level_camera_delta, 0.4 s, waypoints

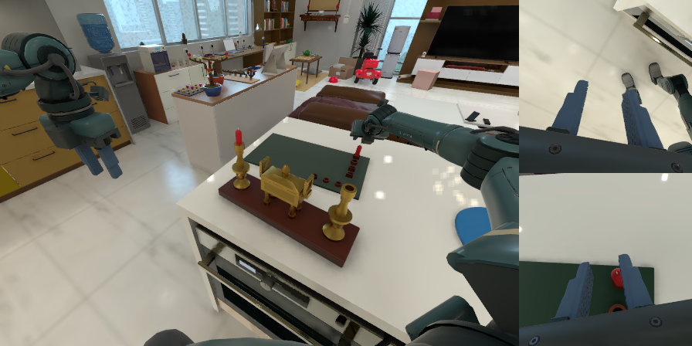R 392 380 708, 19 68 71, 97 1 -26, 29. L -324 261 343, 0 100 0, 97 0 -23, 38. Base. Head -22 38. Camera 485, 0 62 79, 100 0 0

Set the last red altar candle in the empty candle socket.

R508502504500501500500 L500501500500500500500 B500500500
